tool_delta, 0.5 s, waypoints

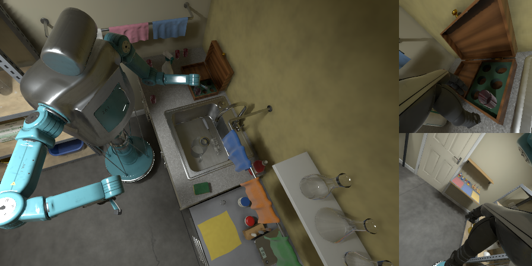R -296 946 66, 0 100 0, -98 0 -21, 96, tips 15 -12 123, 21 106 124, 4 106 125. L 144 1155 876, 1 100 0, -14 0 -99, 59, tips 15 -10 125, 21 -84 125, 4 -84 125. Base. Camera 1278, 14 91 40, 99 -15 0

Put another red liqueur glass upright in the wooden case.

L446516492500499433502t500502500i500498500m500499500
